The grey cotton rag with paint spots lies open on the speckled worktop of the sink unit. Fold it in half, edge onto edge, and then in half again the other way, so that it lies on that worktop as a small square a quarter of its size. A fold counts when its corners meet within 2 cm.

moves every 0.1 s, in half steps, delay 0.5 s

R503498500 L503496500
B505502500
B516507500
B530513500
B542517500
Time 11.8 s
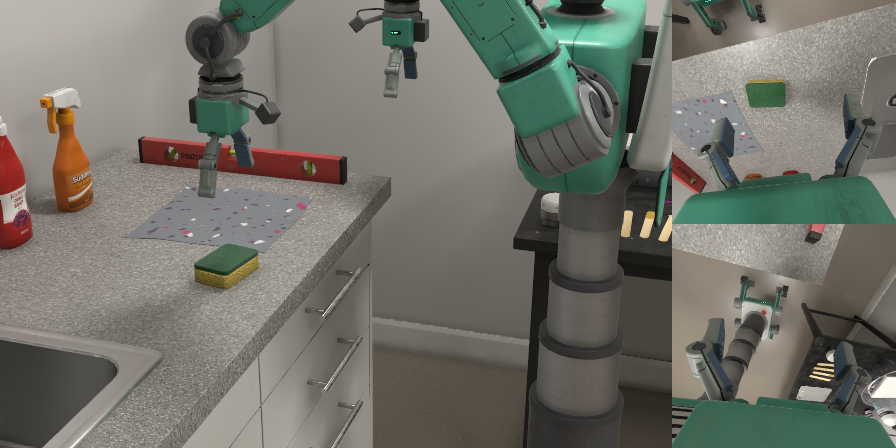C522 R531622712500600500532500595116e590527758 L462629611500600500467500405116e528525591

B547520500
B545519500
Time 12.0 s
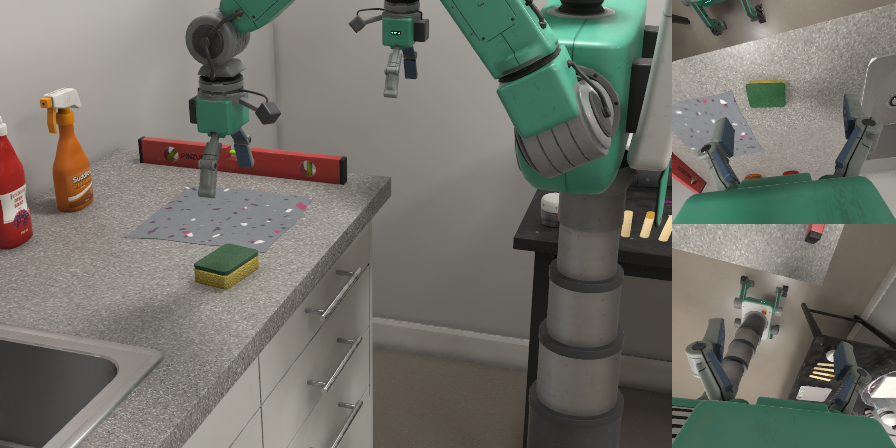C522 R531622712500600500532500595116e589527758 L461628611500600500467500405116e528525591

B537516500
B524509500
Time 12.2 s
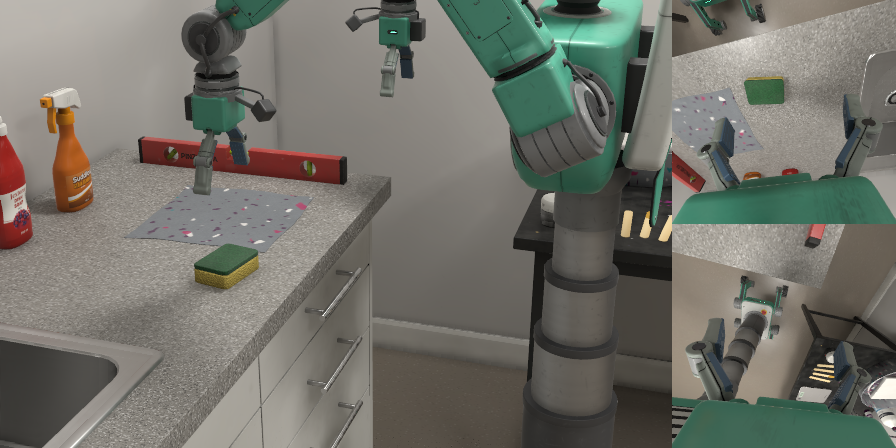C522 R525622713499600500532500595116e583528758 L456628611500600500467499405116e521525591

hold
hold
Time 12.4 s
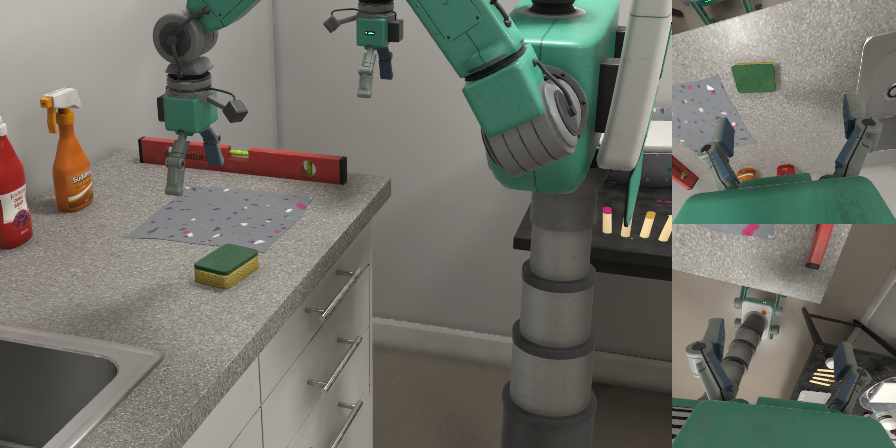C522 R512622712500600500532500595116e571528757 L443629610500600500468500405116e510525590

L512490510
hold
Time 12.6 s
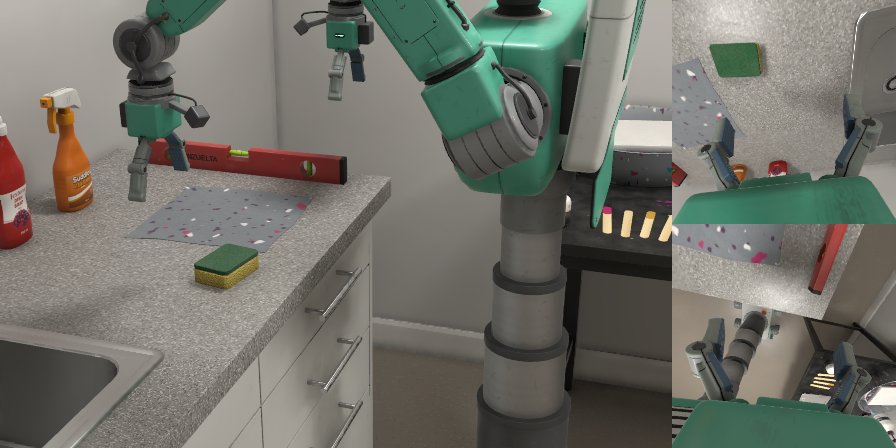C522 R502622709501600500532500595116e562527756 L433630608501600500468500405116e501525589

hold
hold
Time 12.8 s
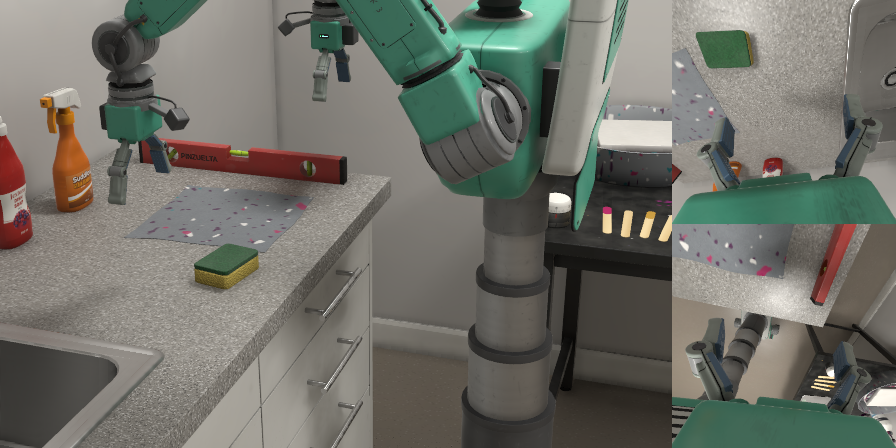C522 R499622709501600501532499595116e560527756 L430630607501600500468501405116e498524589

hold
hold
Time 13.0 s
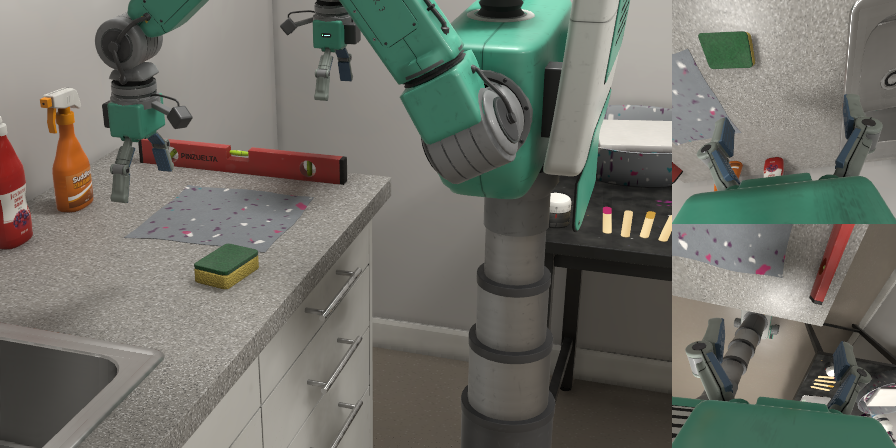C522 R502622710500600500532500595116e561528757 L433628609500600500467500405116e499524590

hold
hold
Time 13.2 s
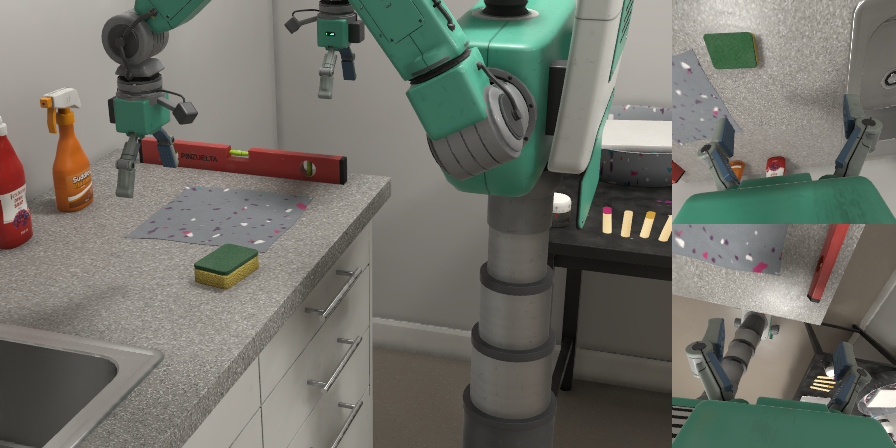C522 R502622711500600500532500595116e561528757 L432629610500600500467500405116e499525590

R481506505500494500460 L495502519500506500460
R454514509499484502460 L488508539502516501460
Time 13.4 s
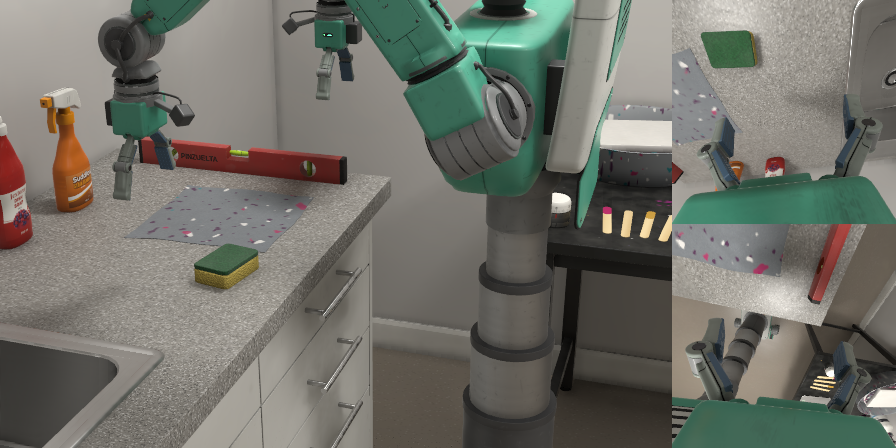C522 R501622710500600500532500595116e560528756 L432629609500600500467500405116e498525589

R422524516499474502460 L478516565502526501460
R398530522499466502460e423556509 L470522584502534501500
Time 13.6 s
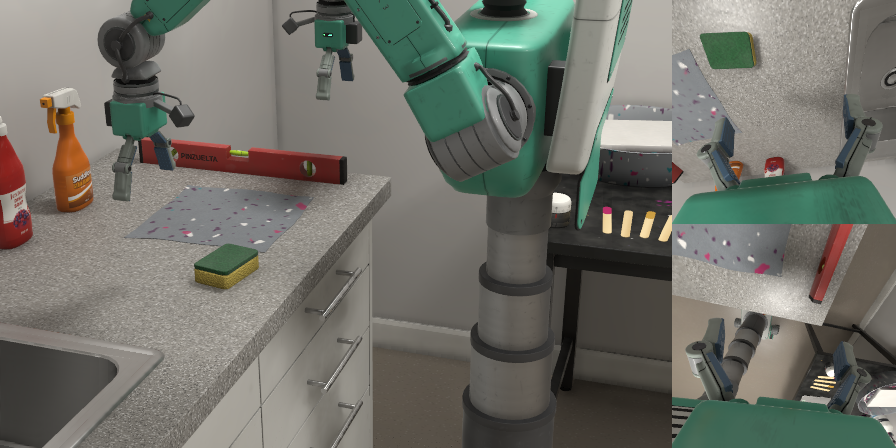C522 R501622710500600500532500595116e560527756 L432629609500600500467500405116e498525589

R387536523499460504460e417568509 L466526594502540501460
R387538523499456504460e419572503 L468526595503542503460
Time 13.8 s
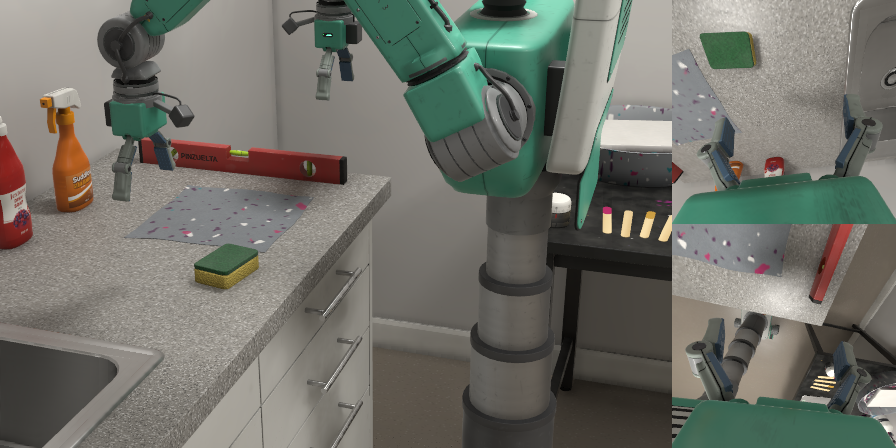C522 R500622710500600500531500595116e559528756 L431629610500600500466500406116e498525590

R390538520499454504460e422576497 L470526592506544502460
R391538519498450506473e426580496 L472526591506548502460
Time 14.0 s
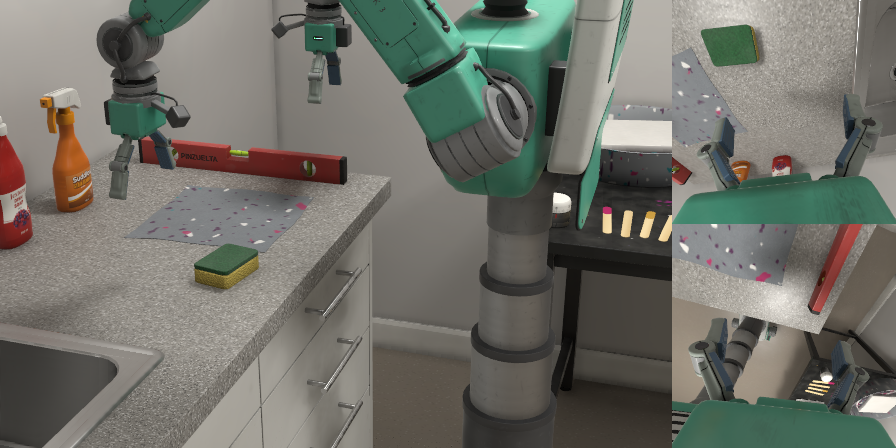C522 R488626712500600500518501598079e553532757 L428632619500600501454501411094e495528592

R397538518498448506500e432580491 L471528585503550503460
R404538519498448506500e437582485 L473528579503550503471
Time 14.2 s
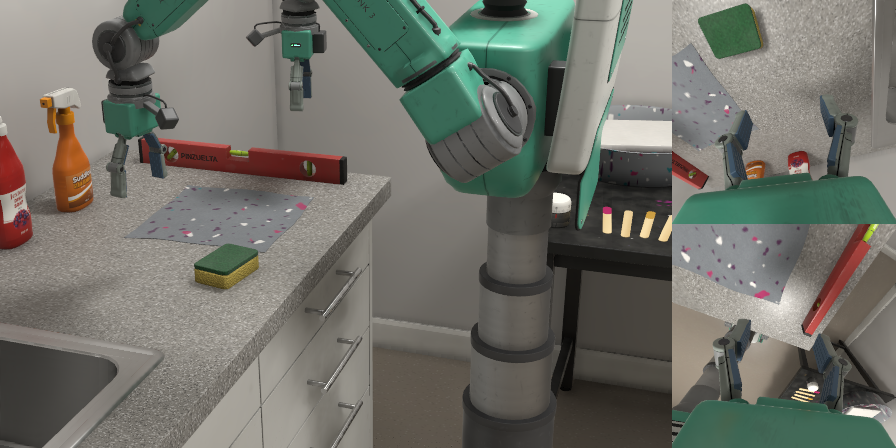C522 R476631715499600499503501600070e544539758 L424635630500600501441501419076e490533596

R412536515499448507500e441582480 L477528572506552502500
R422534513499446507500 L479526563506552502500
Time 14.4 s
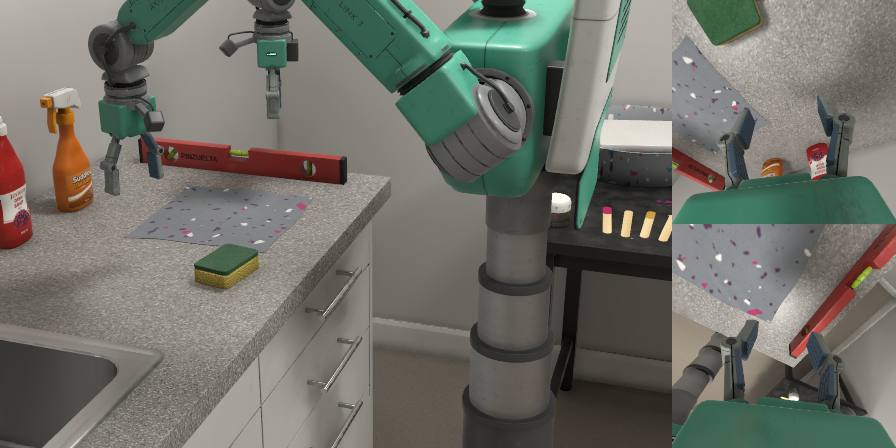C522 R463635717499600498485502599034e535547757 L420638640500600503428502431072e485538600

R434530510498446506500 L482526553505552504500
R445530509498446506500 L486526545505552504500
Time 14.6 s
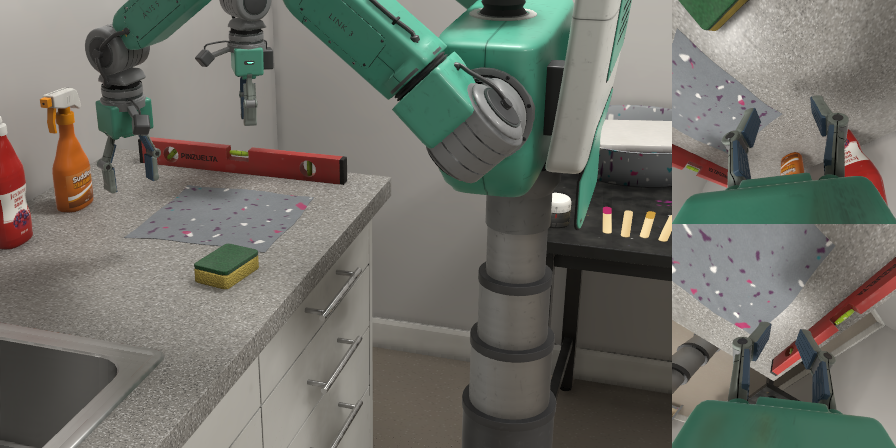C522 R455638719498600497471503596034e528555757 L418641647500600503419502442038e481545604

R457526508499446507500 L491524536505550504500
R466524503501448506500 L493522528504550501500
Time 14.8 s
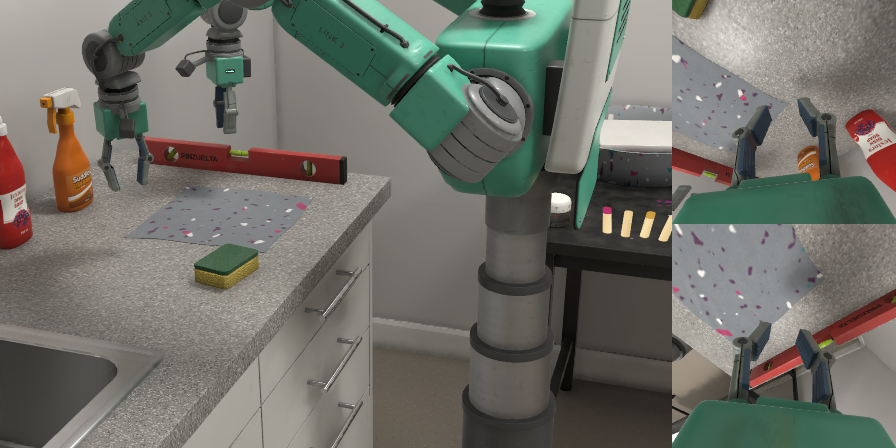C522 R445643721497600495453503588034e522564755 L415644655501600505409503459034e477552607

R477520502499454504500 L496518517504546501500
R487518500499460504500 L498516509503538503500
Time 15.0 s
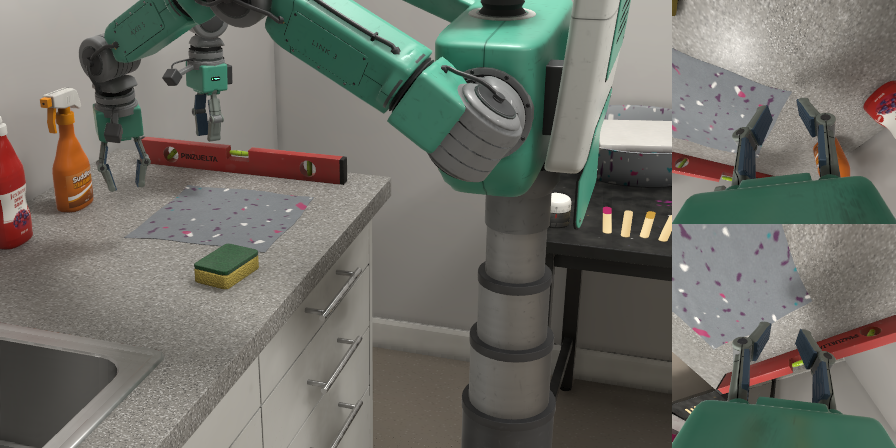C522 R435648723497600493432503573034e518571752 L412648663501600507402502483034e474558610

R497512500499470504500 L502510504503530503500
R501506498500480503500 L504504501502520501500
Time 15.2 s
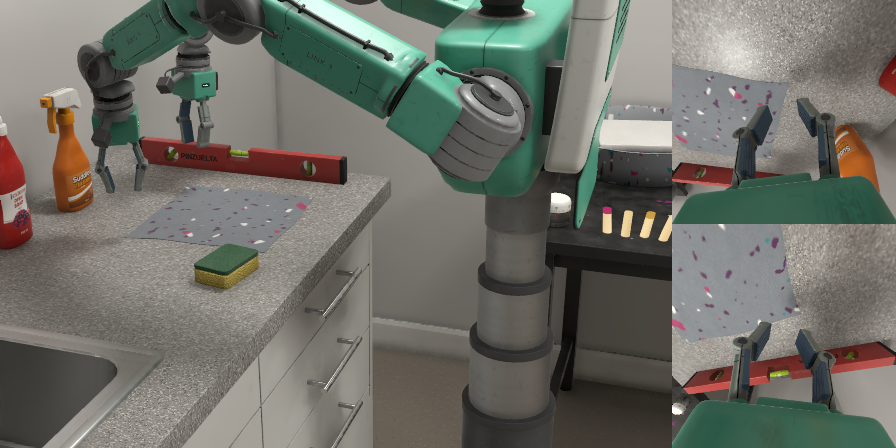C522 R432650724496600492421502562034e514577750 L411650666501600508400501497034e472563611

R503498500500488500500 L503500497502510501500
R504498498500496500500
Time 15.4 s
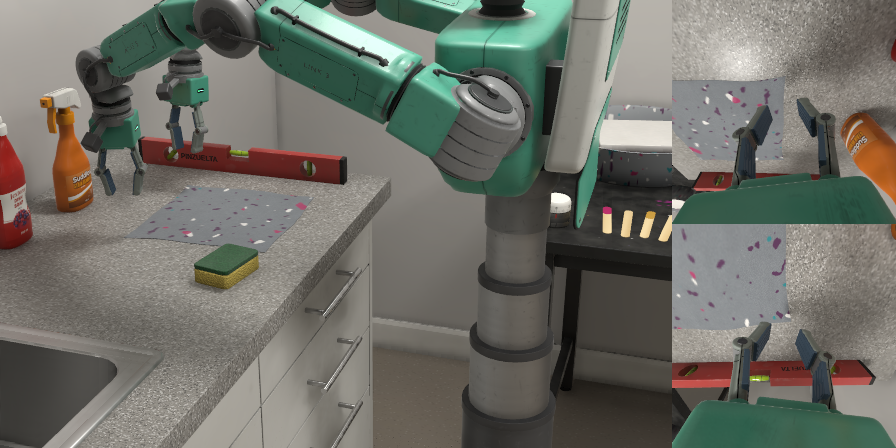C522 R429653724497600491412501547034e512581747 L410653668503600509401501515034e470568612

R504498498
hold
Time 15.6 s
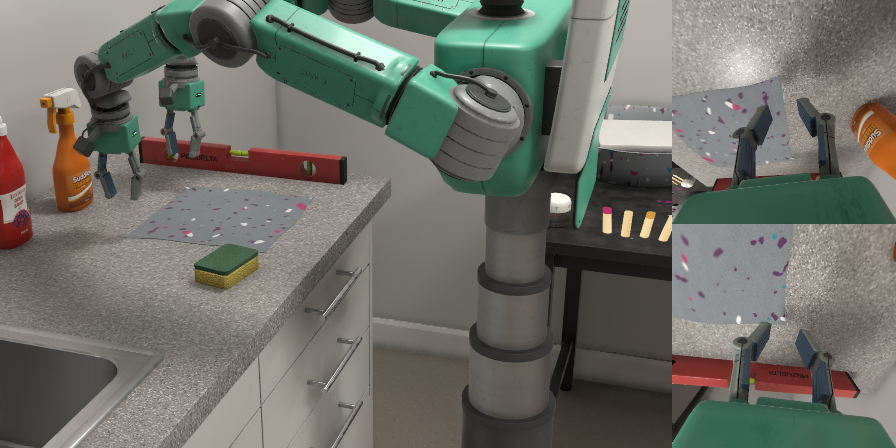C522 R428655724497599490407500536034e512583747 L410655669503600509404501527034e469570612

hold
hold
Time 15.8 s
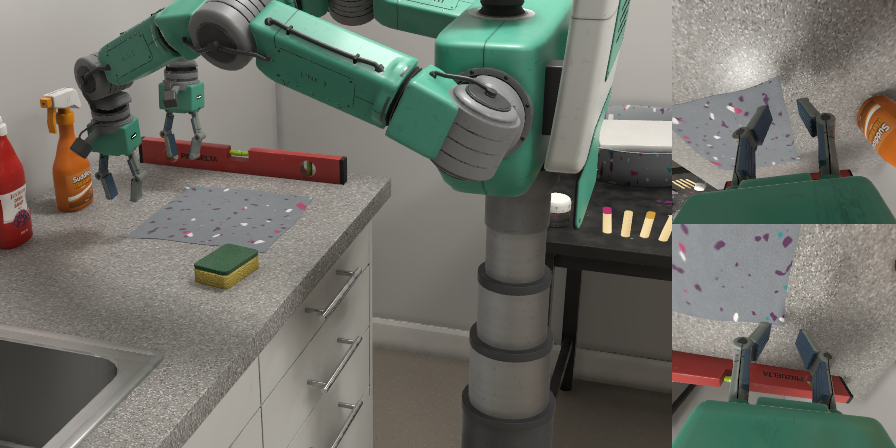C522 R428655724497599490405500531034e512584747 L410655669503600509405500531034e469570612

R504494498 L504496498
R505494497 L507494498
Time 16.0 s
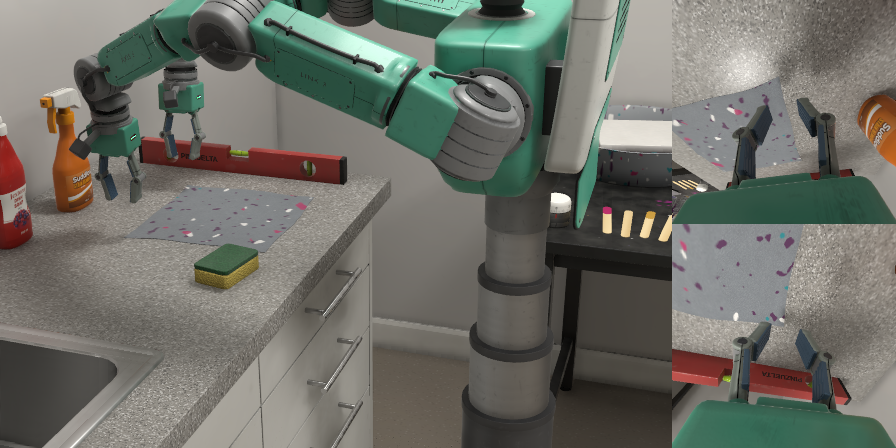C522 R428655724497599490405500531034e512584747 L410655669503599510405500531034e469570611

R507494498
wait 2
R501502498 L503502497
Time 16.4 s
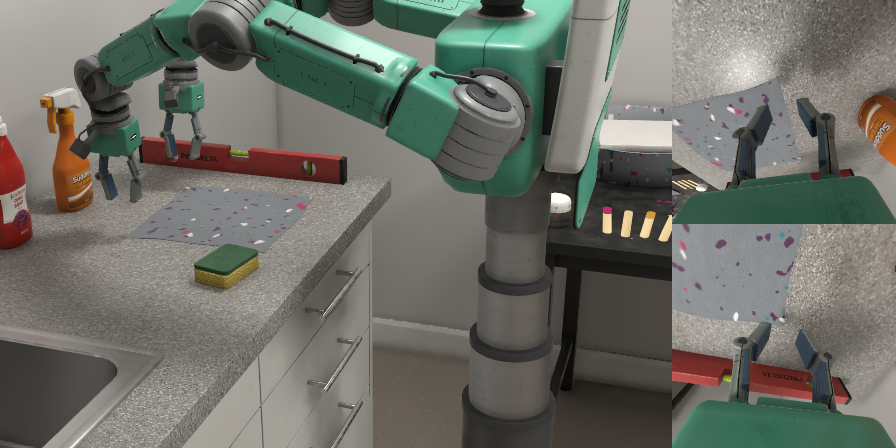C522 R428655724497599490405500531034e512584747 L410655669503599510405500531034e469570611

R503530497 L507530495
R504560498500498500500e489552494 L508560494500498500500
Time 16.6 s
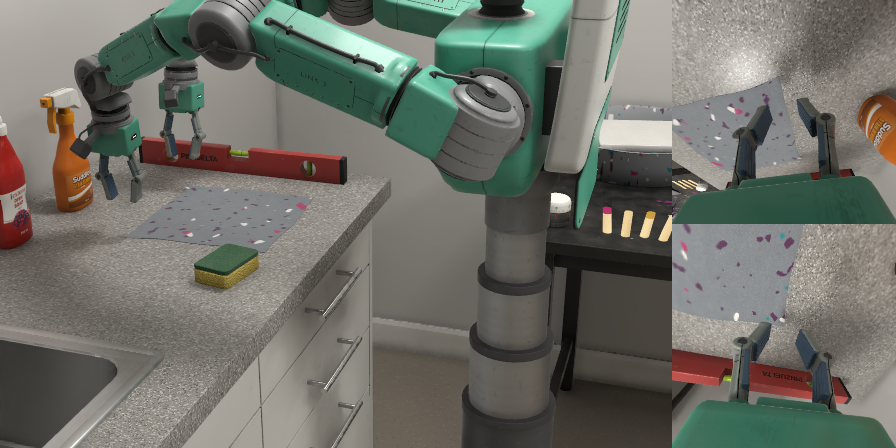C522 R428655724497599490405500531034e512583747 L410655669503599510405500531034e469569611

R504568498 L508568494
R503556500499498502500 L504556495
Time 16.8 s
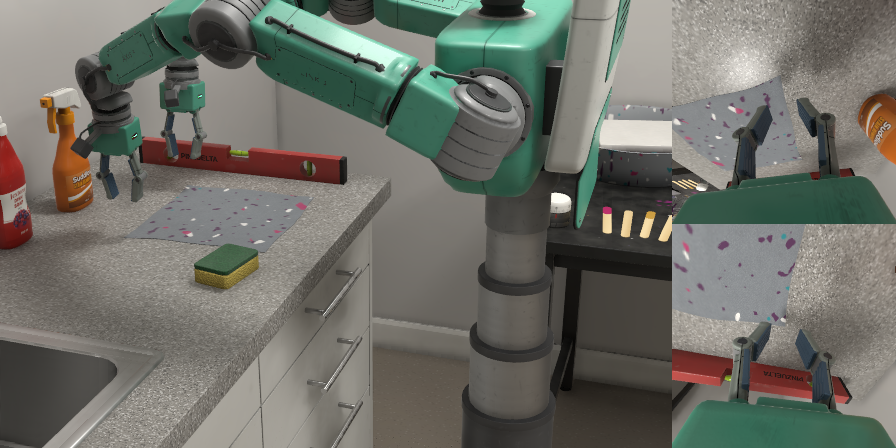C522 R428655724497599490405500531034e512583747 L410655669503599510405500531034e469569611

R504536498 L505536497
R506520499 L505520497
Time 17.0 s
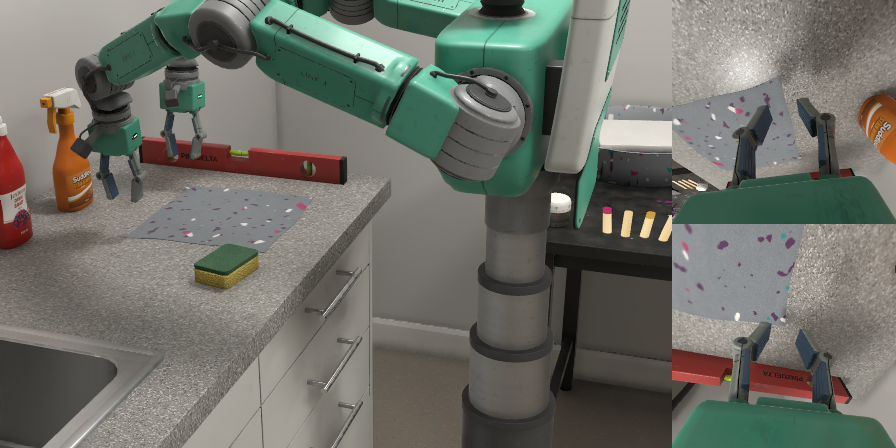C522 R428657724497599490405500531034e511585747 L410657669503599510405500531034e469570611

hold
L501502498500498500500
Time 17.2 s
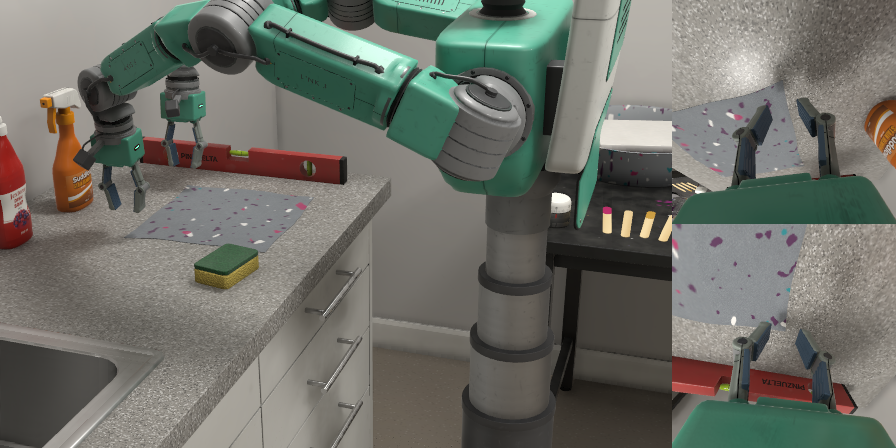C522 R428666724498599490405501530034e511590747 L411666668503599509405500530034e468574612

hold
hold
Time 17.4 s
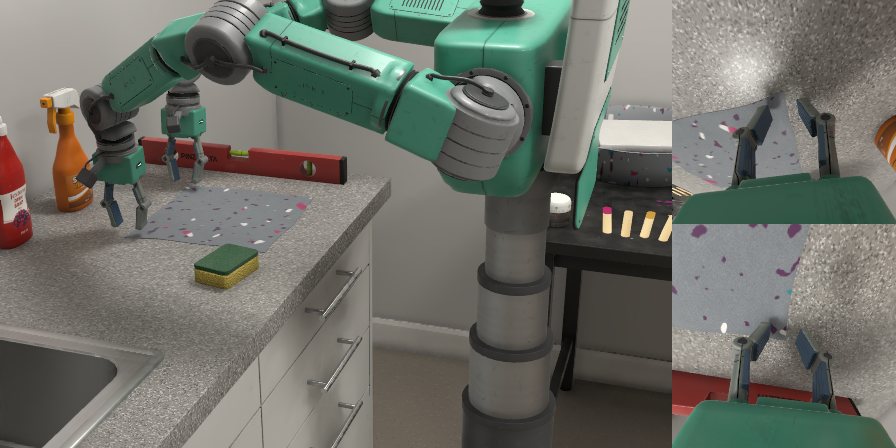C522 R428670724497599490404500530034e511593747 L411670668503599509405500530034e467577612

R503504500500500500497 L504504498500500500497
L504506498
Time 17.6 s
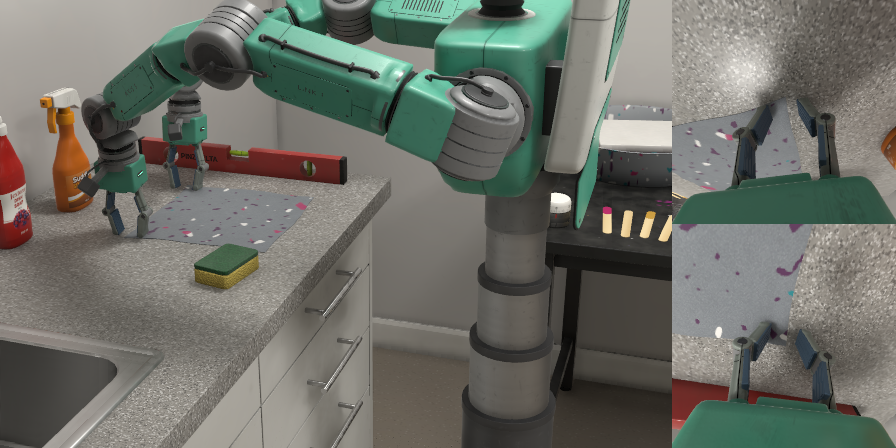C522 R428671724497599490404500530034e510593747 L411671668503599510405500530034e467577612

R504506498 L504508498500500500490
R507506498 L507506498
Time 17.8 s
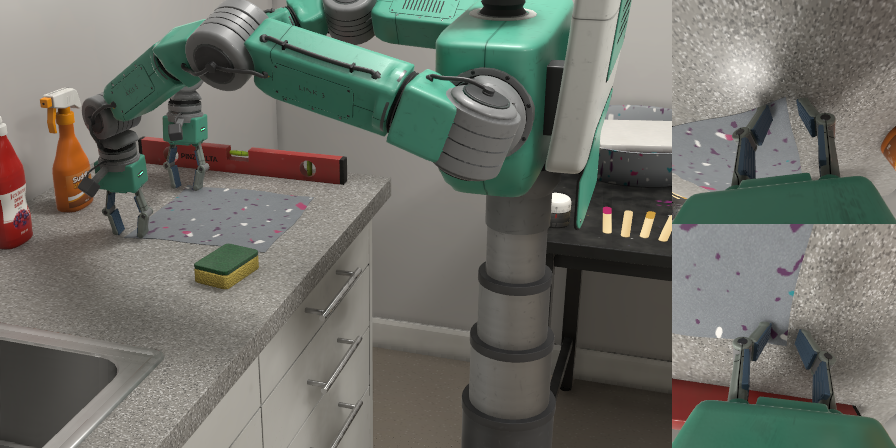C522 R428671724497599490404500530033e510593747 L411671668503599510404500529034e467578612

R507504498502500501484 L508506496500502500491
R511504496 L511506496
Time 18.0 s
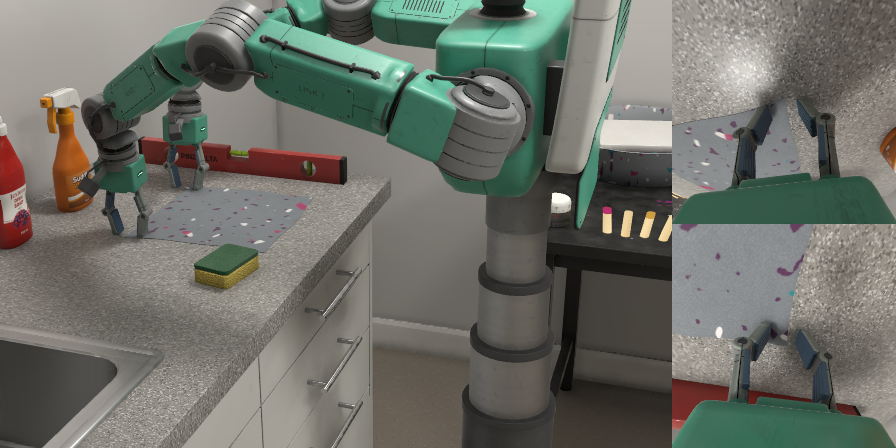C522 R428671724497599490404500530033e510593747 L411671668503599509404500529034e467578612

R514504496500500500491 L515506494500500500492
R517504496 L518506494
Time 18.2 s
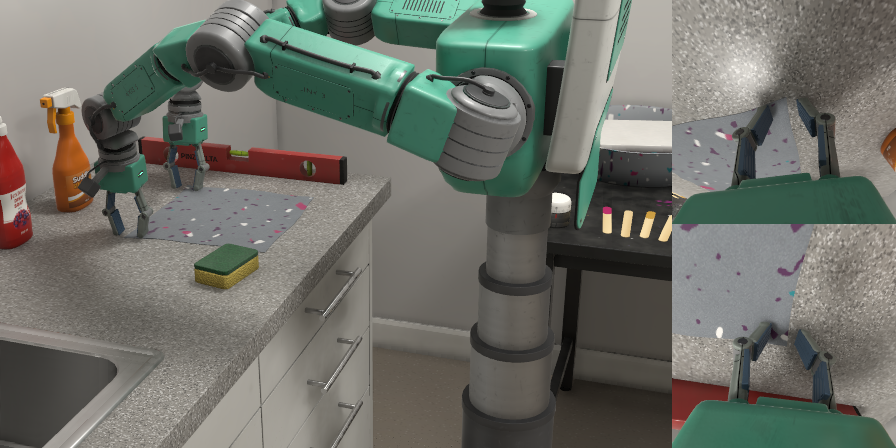C522 R428671724497599490404500529032e510593747 L411671668503600509404501529030e467578613

R515504497500500500495 L515506494500500500495
R513504497501500498495 L514506496
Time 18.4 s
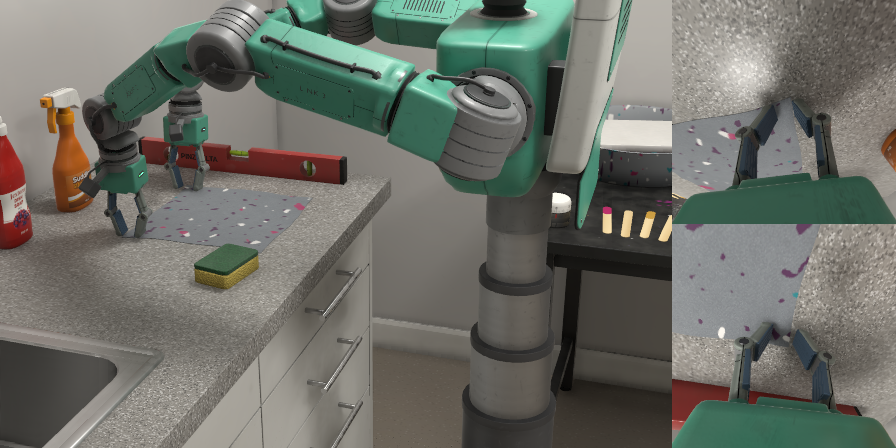C522 R429671724497599490404500529026e511593747 L412671668503600509404500529020e467577612

R510504498 L511508496
R507504498498500499500
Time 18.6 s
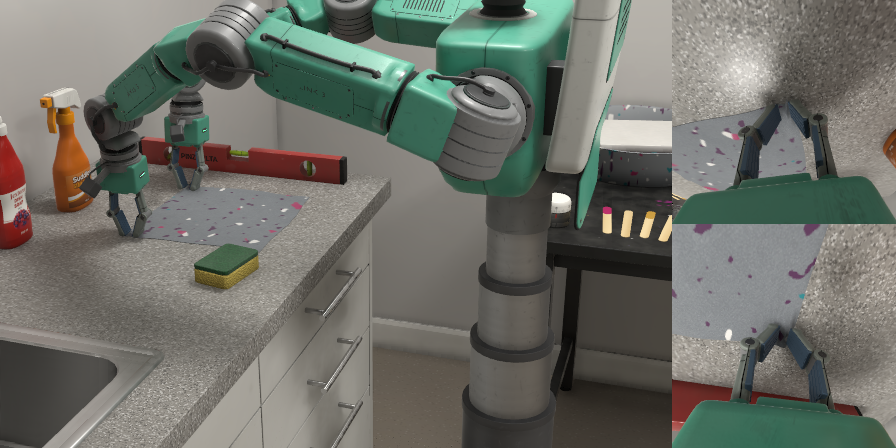C522 R430671723496599490404499529008e511592748 L413672667503600509404500529005e467576612

hold
hold
